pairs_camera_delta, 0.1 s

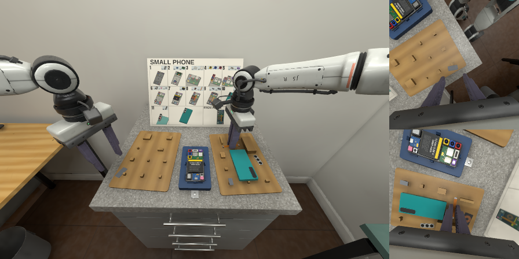R 146 58 552, 0 77 64, -15 -64 76, 8. L -268 92 436, 0 77 64, -45 57 -68, 56. Base. Head 0 40. Camera 418, 0 -76 -64

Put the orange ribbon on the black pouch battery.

R: position x=-2 y=-13 z=-11 rotation rx=+0.0 ry=-1.3 rz=-1.1 grip=-1 | base forward=+0 left=+0 turn_left=+0.0 | head pan=+0.1 tilt=+0.0
